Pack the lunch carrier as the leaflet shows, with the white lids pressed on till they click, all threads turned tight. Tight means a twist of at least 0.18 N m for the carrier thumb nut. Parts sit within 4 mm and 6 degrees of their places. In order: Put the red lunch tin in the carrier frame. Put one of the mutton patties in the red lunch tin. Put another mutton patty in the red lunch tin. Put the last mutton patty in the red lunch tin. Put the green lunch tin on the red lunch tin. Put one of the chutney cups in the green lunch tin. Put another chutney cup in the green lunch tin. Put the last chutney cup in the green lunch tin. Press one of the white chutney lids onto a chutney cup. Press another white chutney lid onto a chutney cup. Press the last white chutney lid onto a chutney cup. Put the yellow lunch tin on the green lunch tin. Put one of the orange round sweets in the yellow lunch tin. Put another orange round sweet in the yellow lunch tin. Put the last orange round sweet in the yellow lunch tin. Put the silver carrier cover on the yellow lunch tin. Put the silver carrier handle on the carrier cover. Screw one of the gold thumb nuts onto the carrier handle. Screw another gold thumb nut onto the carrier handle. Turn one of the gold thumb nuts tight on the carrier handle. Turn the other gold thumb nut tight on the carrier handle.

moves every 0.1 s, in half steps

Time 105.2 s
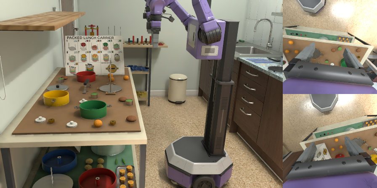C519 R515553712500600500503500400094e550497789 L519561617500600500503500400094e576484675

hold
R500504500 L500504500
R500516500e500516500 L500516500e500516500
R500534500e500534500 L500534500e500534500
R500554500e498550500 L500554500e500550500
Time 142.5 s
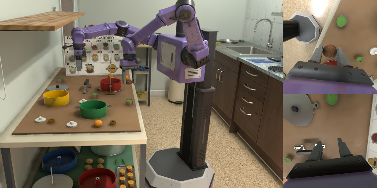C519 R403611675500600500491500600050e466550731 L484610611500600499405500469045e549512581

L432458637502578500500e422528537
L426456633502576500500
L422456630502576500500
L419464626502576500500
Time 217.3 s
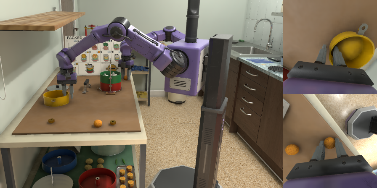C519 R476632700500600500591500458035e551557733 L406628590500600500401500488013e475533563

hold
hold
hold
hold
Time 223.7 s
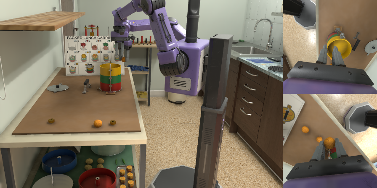C519 R473596688499600499588500452035e548540724 L470578634499600500400499500020e510505562

R452428366500522500500 L482548359500524500534e414568324
R452436362500524500500 L482554359500524500500e420596325
R454452364500522500500 L484552361500526500500e431622329
R463508385500518500500 L484554359498526500500e445646338
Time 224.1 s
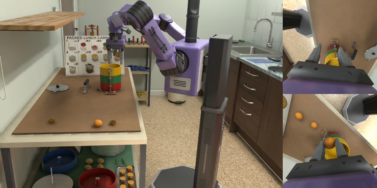C519 R464584665500600500580500440035e536535707 L467586610500600501401500514054e497519532

R472566417498512500500 L484554361498524500500e463666349
R484606457 L484556361498524500500e488678364
R493610484 L484554363498524500500e513682383
R500586498 L484554363498524500500e536678402
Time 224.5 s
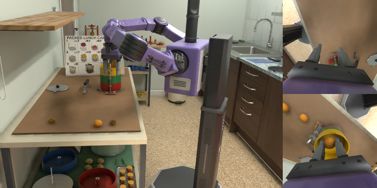C519 R460597653500600499577500436035e529541702 L463595586500600501404499528054e493548507

R502558502 L486554360498524500500
R502530500 L486554358498524500500
L484554359496524500500e578646457
L484554361496524500500e585620470
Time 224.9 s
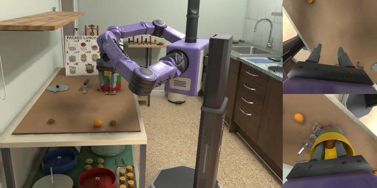C519 R461605653500600499577500436035e528545704 L461603565500600502408499540054e504578496

R500500502 L484554361496524500500e593586476
L486552358496524500500e595560480
L486552358496526500500e591540484
L486552360496524500500e582528488
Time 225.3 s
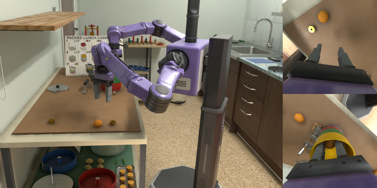C519 R461605654500600499577500436035e528545704 L458612539500600501416499554054e519591492

L486550370498522500500e568520493
L490550400498518500500e552522498
L493546432498512500500e536518500
L497532466e516516503
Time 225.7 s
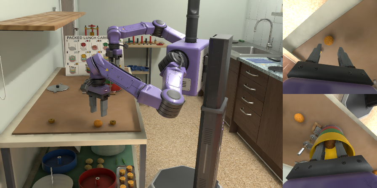C519 R461605653500600499577500436035e528545704 L456621521500600501422499563054e529595491

L499516486e508506502
hold
hold
hold
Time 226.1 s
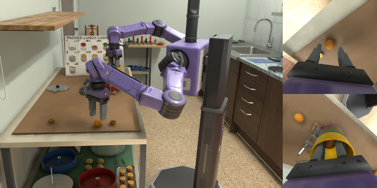C519 R461605654500600499577500436035e528545704 L456623519500600500423500564054e530595491

R500500500500500500504 L500518500
L500534500
L500548500
R500496500 L500548500
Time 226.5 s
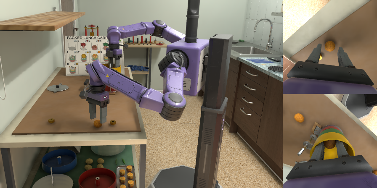C519 R461605654500600499577500436039e528545704 L456626519500600500423500564054e531598492

R500478500 L500534500
R500452500 L500516500500500500480
R500416502
R500390508
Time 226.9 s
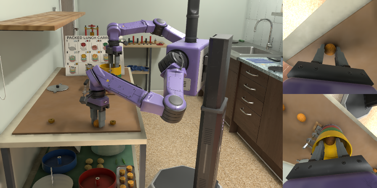C519 R460599654500600499577500436039e529542703 L456632519500600500423500564036e532600493

R495388534 L502500500
R491410562
R482462595
R477512617
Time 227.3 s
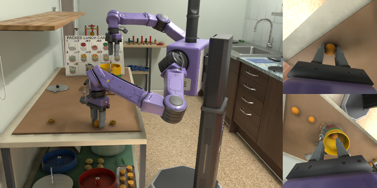C519 R459583662499600499577500436039e533536703 L456632519500600500423500564036e532600493

R475552627
R474568629502500500515
R476574629
R476574629
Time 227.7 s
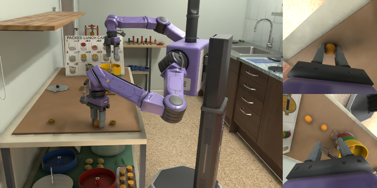C519 R455592684500600499577500436054e534541711 L456632519500600500423500564036e532600493

R476574629
R475578625
R479590615
R482602597
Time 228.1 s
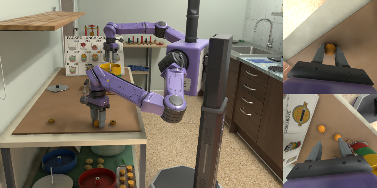C519 R451606705500600499577500436054e534549716 L456632519500600500423500564036e532600493

R487604567
R492592536
R497562514
hold
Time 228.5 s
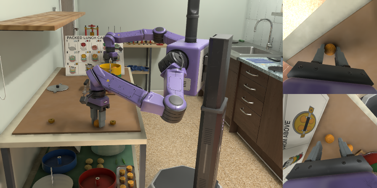C519 R449622714500600500577500436054e532558717 L456632519500600500423500564036e532600493

hold
hold
hold
R498516500 L500478508
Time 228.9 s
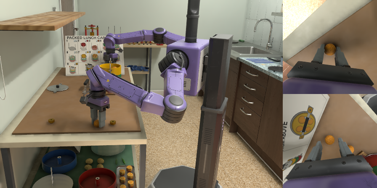C519 R449623714500600500577500436054e532559718 L456632519500600500423500564036e532600493

R498534500 L499458518
R500548502 L498444550
R500548502 L496442586
R500534502 L495444616e432442493
